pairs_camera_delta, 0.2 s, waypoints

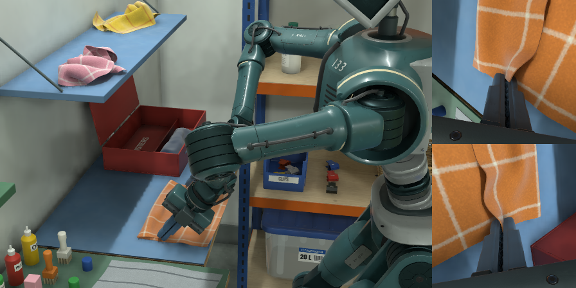R -67 105 1622, -61 67 43, -77 -62 -14, 2. L -121 209 1399, -62 65 44, 76 63 13, 2. Base. Camera 799, 0 -91 -42

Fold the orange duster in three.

R: position x=+3 y=+4 z=+2 rotation rx=+0.1 ry=+0.2 rz=-0.6 grip=-2 | L: position x=+4 y=+3 z=+0 rotation rx=-0.2 ry=+0.2 rz=-0.4 grip=-2
